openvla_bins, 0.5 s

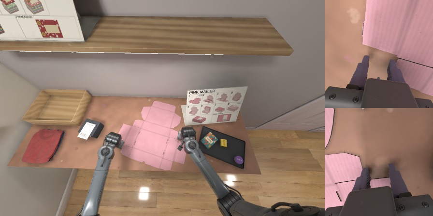R 154 230 856, 3 41 91, 95 26 -15, 40. L -322 269 826, -23 44 87, 93 37 6, 40. Base. Camera 878, 0 -49 -87

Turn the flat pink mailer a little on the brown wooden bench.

128 130 132 128 128 128 108 128 130 131 128 128 128 108 128 128 128
